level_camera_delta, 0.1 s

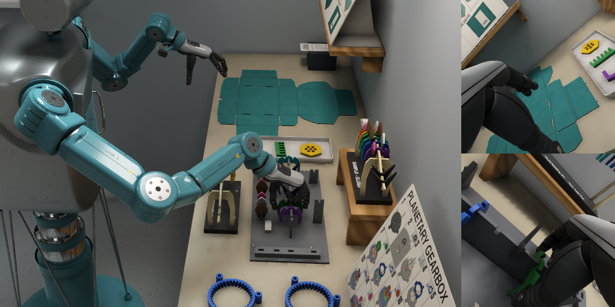R 155 961 1244, 9 100 -1, 99 -9 -5, 43, tips 15 6 125, 15 85 125, 6 44 74. L -80 826 1734, 20 98 2, -97 21 -11, 96, tips 15 12 123, 21 -106 124, 4 -106 125. Base. Camera 1013, 0 54 84, 100 0 0

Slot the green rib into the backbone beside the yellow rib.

R500500500500500500484t500512500i501487500m500500498 L500500500500500500500
